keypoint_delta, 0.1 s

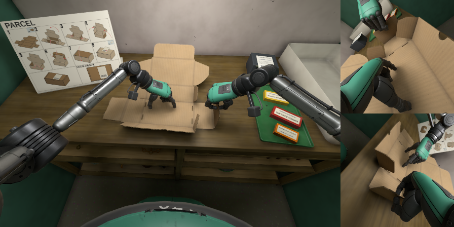R 178 479 367, 14 97 18, -97 10 22, 0, tips 17 33 107, 20 48 107, 7 44 65, -10 41 58, -21 40 53. L -34 526 416, 2 100 2, -100 2 -1, 65, tips 18 9 123, 15 -97 125, 6 -44 75, -10 -40 66, -21 -39 60. Base. Head 3 50. Camera 541, 0 81 58, 100 0 0

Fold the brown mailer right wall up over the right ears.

R486472506508499495508500494t501507495i502489492m500500499r500501498l500501499 L500513500500498498491501498t500499500i501503501m500500501r500500500l500500500 B500500500
